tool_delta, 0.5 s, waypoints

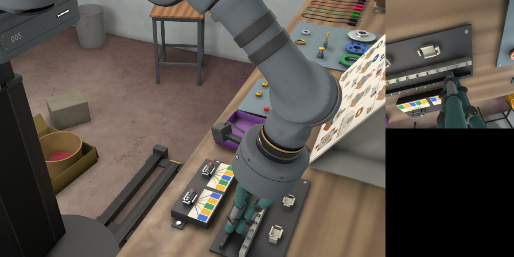R 71 564 479, -24 96 11, 6 13 -99, 6. Camera 1391, 0 60 80, 100 1 0

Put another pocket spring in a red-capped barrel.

R501500500500500500502
